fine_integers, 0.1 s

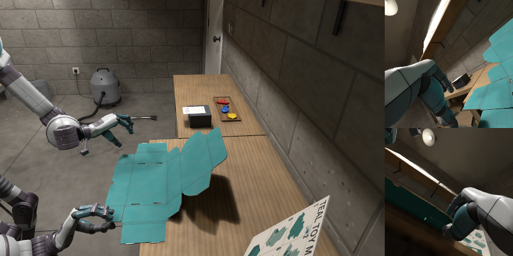R 637 -362 862, 100 -2 -4, 4 0 100, 35, tips 21 31 153, 29 86 154, 6 86 154. L 662 47 945, 61 44 -66, -56 -34 -75, 65, tips 11 12 151, 30 -65 154, 6 -80 154. Base. Camera 849 -973 1568, 8 85 -51, 100 -9 1
63737,-36179,86241,12481,12276,11744,3484,2134,3057,15343,2950,8607,15447,614,8554,15445,66235,4655,94531,-20459,11216,-4608,6458,1096,1216,15103,3014,-6519,15360,596,-8043,15422,0,0,0

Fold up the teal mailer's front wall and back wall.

63732,-32544,86241,12372,12207,11789,3487,2147,3028,15346,2954,8618,15446,622,8564,15462,67777,5164,95576,-21985,11941,-4454,6427,1088,1224,15119,3003,-6587,15334,599,-8019,15442,-4,5,0
